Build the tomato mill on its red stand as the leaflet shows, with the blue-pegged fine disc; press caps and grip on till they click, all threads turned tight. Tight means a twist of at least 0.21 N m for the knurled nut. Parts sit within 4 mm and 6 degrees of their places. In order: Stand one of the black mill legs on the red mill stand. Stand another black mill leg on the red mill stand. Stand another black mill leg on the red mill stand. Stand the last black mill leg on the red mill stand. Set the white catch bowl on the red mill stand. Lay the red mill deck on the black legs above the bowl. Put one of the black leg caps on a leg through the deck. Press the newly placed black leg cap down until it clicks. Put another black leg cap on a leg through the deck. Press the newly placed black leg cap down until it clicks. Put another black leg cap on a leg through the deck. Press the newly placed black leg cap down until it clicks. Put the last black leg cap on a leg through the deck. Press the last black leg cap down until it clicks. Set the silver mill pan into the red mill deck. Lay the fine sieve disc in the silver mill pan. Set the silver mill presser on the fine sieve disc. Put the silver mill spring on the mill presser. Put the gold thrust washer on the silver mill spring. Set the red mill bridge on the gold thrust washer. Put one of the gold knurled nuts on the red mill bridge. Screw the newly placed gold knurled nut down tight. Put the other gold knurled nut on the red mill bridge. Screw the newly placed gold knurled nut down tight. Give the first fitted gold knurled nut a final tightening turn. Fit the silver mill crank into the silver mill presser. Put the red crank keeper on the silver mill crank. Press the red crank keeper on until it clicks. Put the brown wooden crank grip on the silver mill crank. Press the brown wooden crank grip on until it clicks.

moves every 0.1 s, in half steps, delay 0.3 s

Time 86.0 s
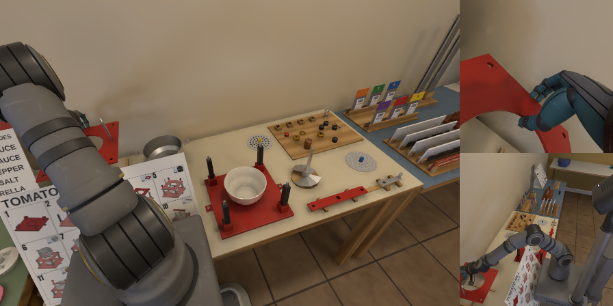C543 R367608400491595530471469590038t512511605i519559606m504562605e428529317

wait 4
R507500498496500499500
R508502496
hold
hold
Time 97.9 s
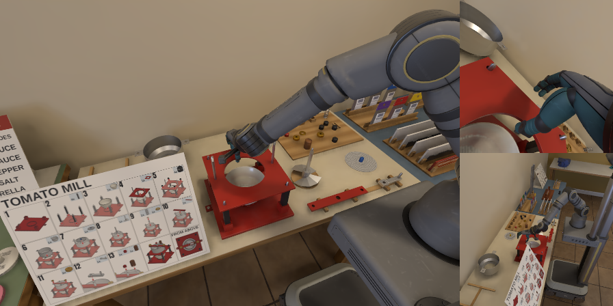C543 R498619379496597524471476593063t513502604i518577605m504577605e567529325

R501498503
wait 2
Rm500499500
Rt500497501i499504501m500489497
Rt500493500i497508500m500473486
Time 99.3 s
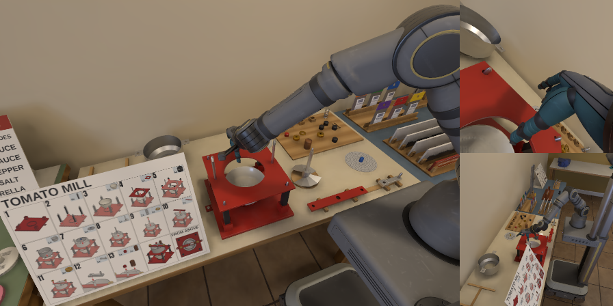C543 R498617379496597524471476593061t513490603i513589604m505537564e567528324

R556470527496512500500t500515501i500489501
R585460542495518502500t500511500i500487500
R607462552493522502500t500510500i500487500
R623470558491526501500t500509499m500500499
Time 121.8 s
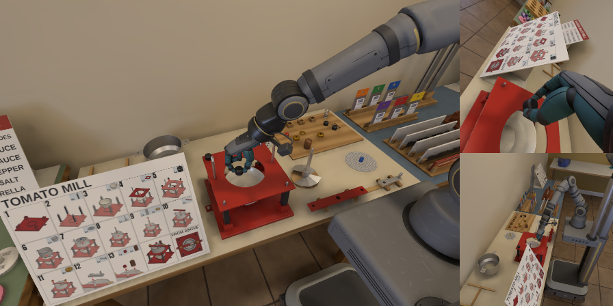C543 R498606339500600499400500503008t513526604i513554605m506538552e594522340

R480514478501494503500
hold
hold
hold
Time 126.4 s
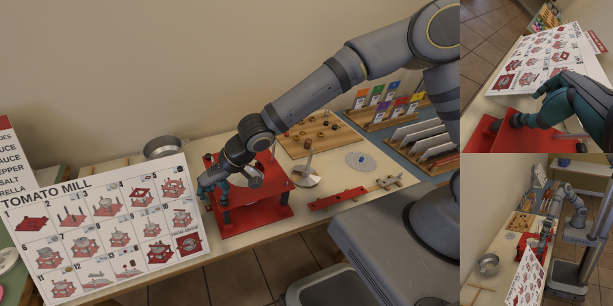C543 R485616330500600499400500495021t512516604i513562605m506537562e578529340

R503520503500500500500
Rt501500501
hold
hold
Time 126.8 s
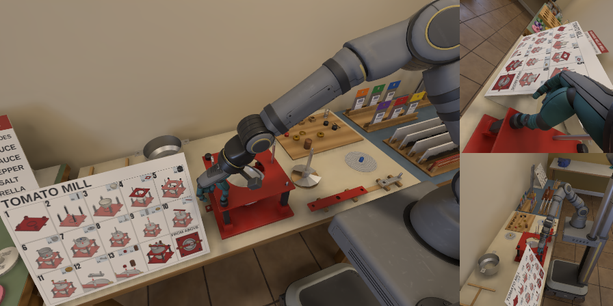C543 R484616330500600499400500495022t512516604i513562605m506537562e577530340

R503496503t501497501i500504500
R506472507t502496501
R520450522501506503500i500503500
R537432537501510503500
R564432562499518502500t499500500
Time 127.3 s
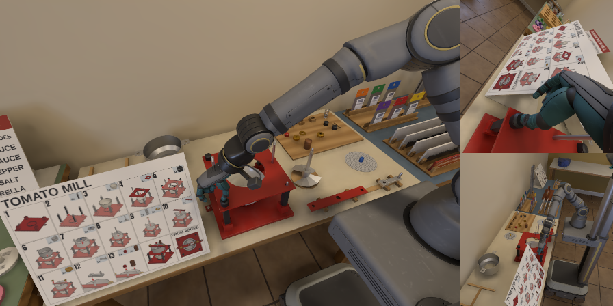C543 R485616330501600499400501495025t513514605i513565605m506537562e578530340

R584440580500524500500e592458498
R598446594500530500500
R604450600500530500500
R606450601500532500500
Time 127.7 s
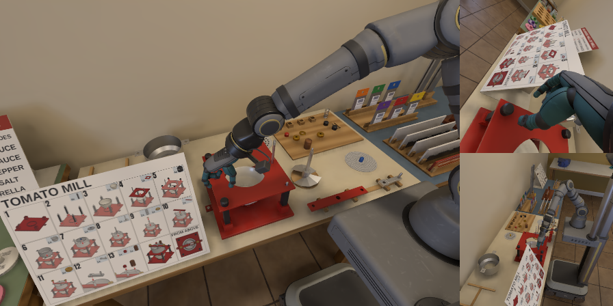C543 R492605337500600500400500503027t513512605i513566605m506537562e589523339

R606452601499532497500
R606452601499532497500
R606458601499530497500
R604480600500530500500
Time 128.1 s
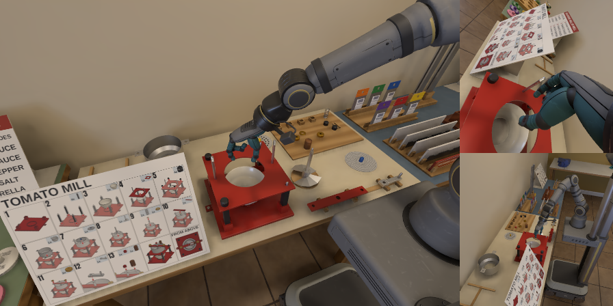C543 R509597352499600500402499520026t513512605i513566605m506537562e605518335

R602506599500530500500
R601532597500530500500
R601548597501530498500
R601556597501530498500
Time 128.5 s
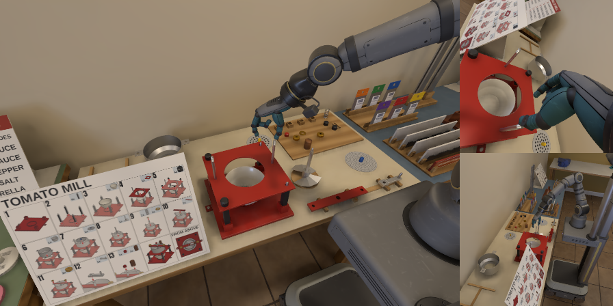C543 R525593368500600500407500536026t513512605i513566605m506537562e617516332

R601560597501530498500
R601560597500530500500
R601562597500530500500e524522526
R601562597500532500500e523524530
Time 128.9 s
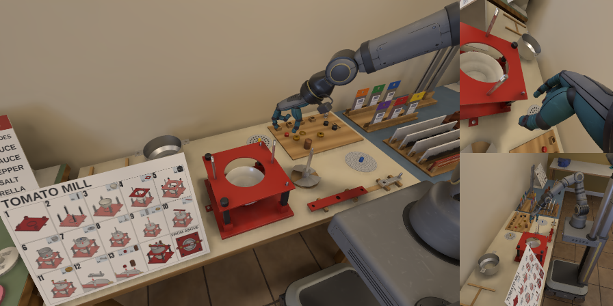C543 R541601382500600500414500551026t513512605i513566605m506537562e622518332

R601562597501532498500
R601562597501530498500
R601560597501530498500
R601562597501530498500
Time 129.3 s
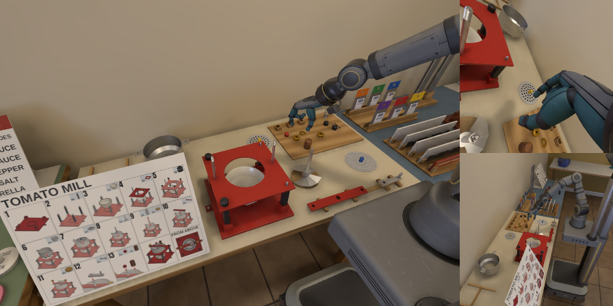C543 R557611397500600499423500564026t513512605i513566605m506537562e626522337

R601562597501530498500
R601562597503530499500
R601562597503530499500
R601562597502530501500
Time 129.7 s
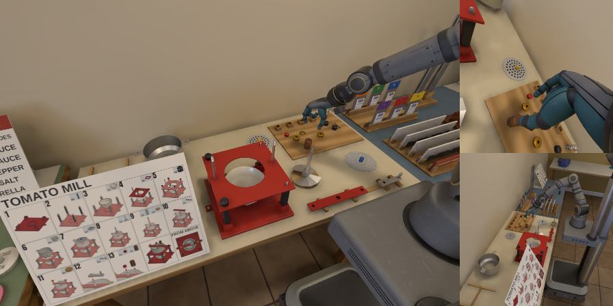C543 R573621412500600499435501576026t513512605i513566605m506537562e629527343

R601560597500530500500
R601560597500532500500
R601560595501532498500
R595558590501530498500
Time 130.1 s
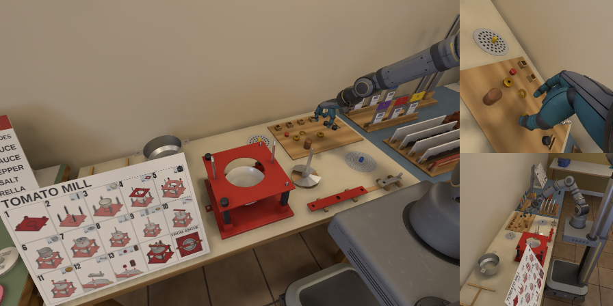C543 R589631427500600499448500585026t513512605i513566605m506537562e633536350

R585552582503526499500
R569542568503520499500
R550530550503516499500
R529518530
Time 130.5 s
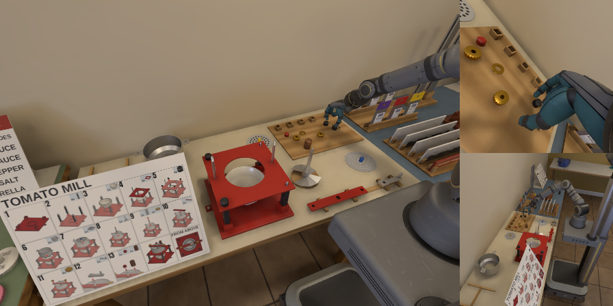C543 R605640441500600499463501593026t513512605i513566605m506537562e635548357

hold
hold
hold
hold
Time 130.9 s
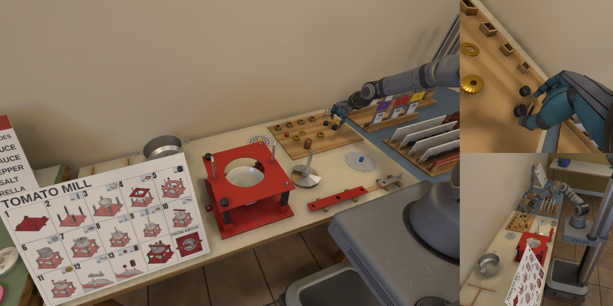C543 R611644447500600500469501595026t513512605i513566605m506537562e636554359

hold
hold
hold
R498500499
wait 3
R500514500499500502500t500504500i500497500
R500530500t500506500i500495500
R500540500i500495500
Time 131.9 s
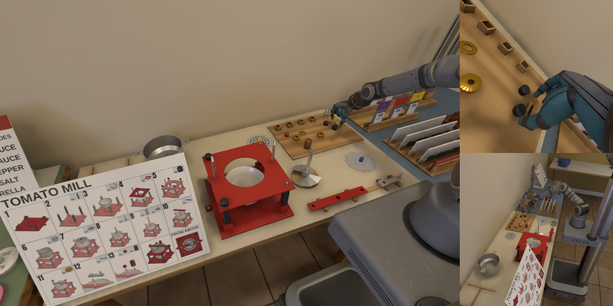C543 R611644447501600500469500595026t513512605i513566605m506537562e635554359

R500540500t500506500i500495500
R501530498t500505500i500495500
R500520500t500505500i500495500
Rt500506500i500495500
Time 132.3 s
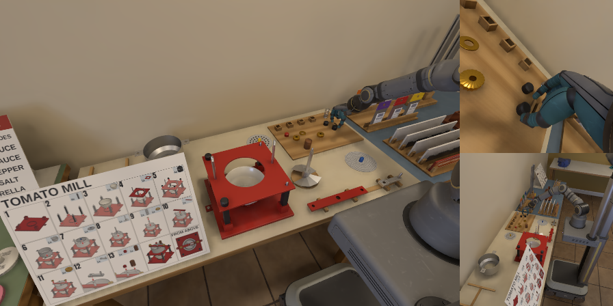C543 R611649447500600500469500595018t513518605i513561605m506537562e636558360

R500504500t500505500i500495500
Rt500506500i500495500
Rt500503499i500497499
Rt500507498i501494498m500500499
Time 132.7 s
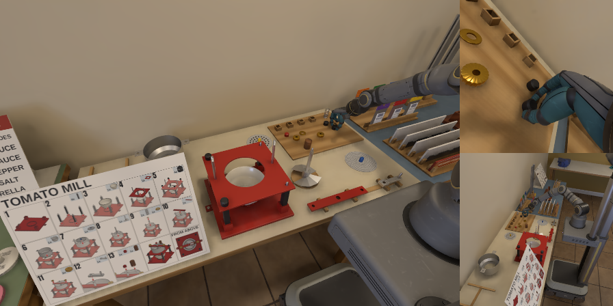C543 R611652447500600500469500595010t513524605i513556606m506537562e635559361

Rt501511496i502490496m500500497
Rt501512496i502489497
Rm500500497
Rm500500497
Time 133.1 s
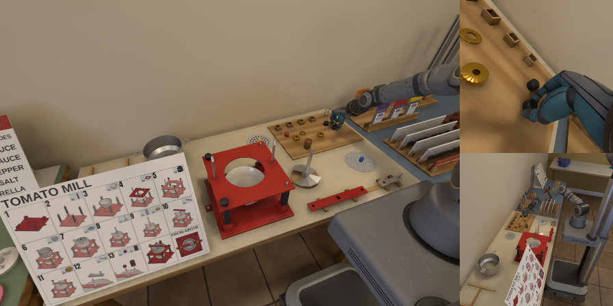C543 R611652447500600500469500595008t513525605i513554605m506537561e635559361

hold
R500492500m500500497
R498476499
R493452495
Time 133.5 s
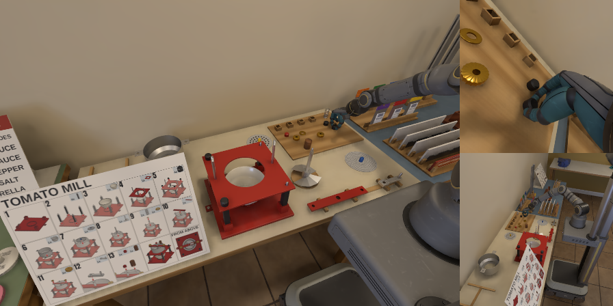C543 R611652447500600500469500595007t513526604i513555605m506537558e635559361

R486424491500498500500t501510497i502488496m500500498
R466412477500492500500e503436474
R441412459500484500500
R415426441500478500500i501489497m500501498
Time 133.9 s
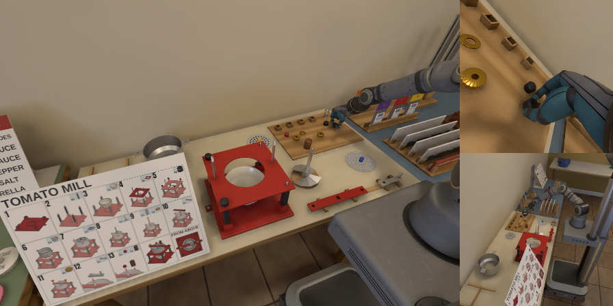C543 R611646447500600500469500595007t513526604i513554605m506537555e635555360

R395440427500474500500
R384454421498470499500
R377462416498468499500
R378466415497468501500
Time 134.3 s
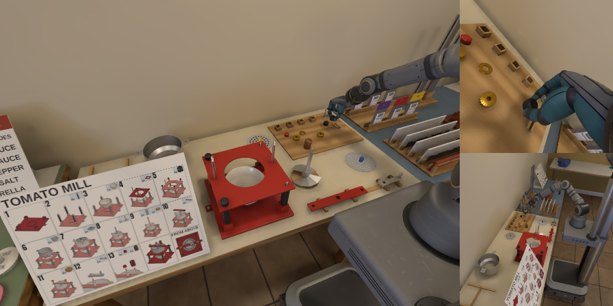C543 R599634439500600501460499592008t513526604i513554605m506538553e634543355

R376466414499468502500
R376466414499470502500
R378466415500468500500
R377466416498468499500
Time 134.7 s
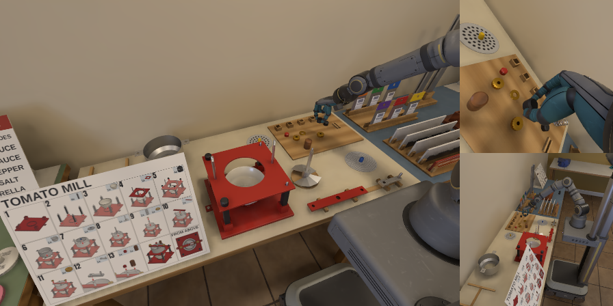C543 R580628427500600500445500583008t513526604i513554605m506538553e628534351

R378468415498468499500
R377468416498470499500
R378468415499470502500
R378466415499468502500e460486492
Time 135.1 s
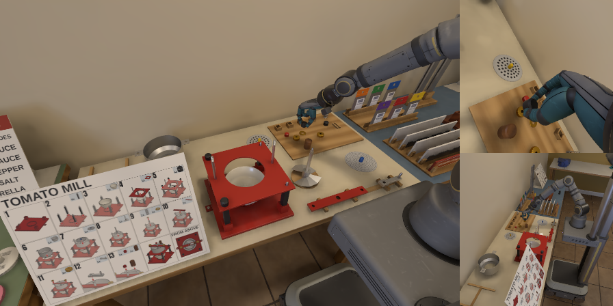C543 R560622414500600500431500573008t513526604i513554605m506538553e620529348

R378466415499468502500e461492496
R381466418500470500500e460496498
R389468425500472500500e458498499
R405472435500476500500e461500501
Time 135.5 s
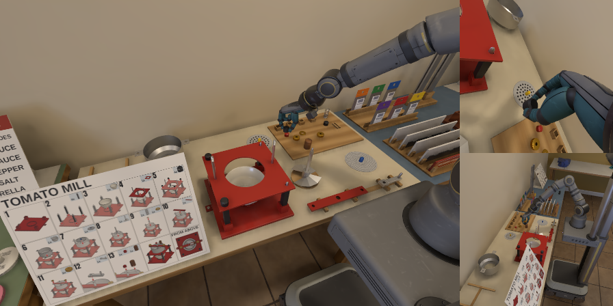C543 R540617401500600500420500560008t513526604i513554605m506538553e613526347

R427478450499480502500
R451486465
hold
hold
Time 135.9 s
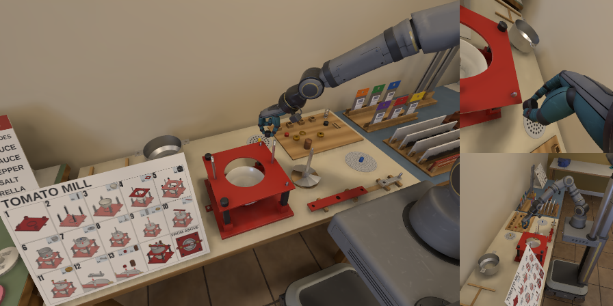C543 R524613390500600500413500548008t513526604i513554605m506538553e607525347

hold
hold
hold
hold
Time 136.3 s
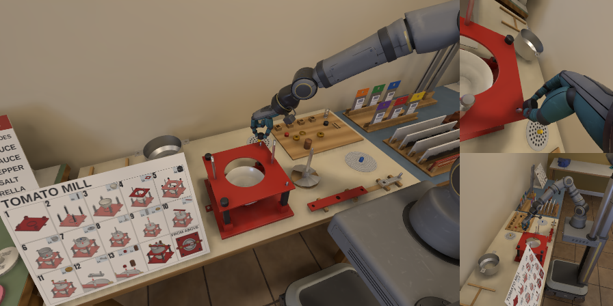C543 R521612388499600500411500546008t513526604i513554605m506538553e605525347

hold
R502500501
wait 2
R504512501503500499500
R504522500
R504528500504498501500
R503526499
R502522501502500501500
R502520501
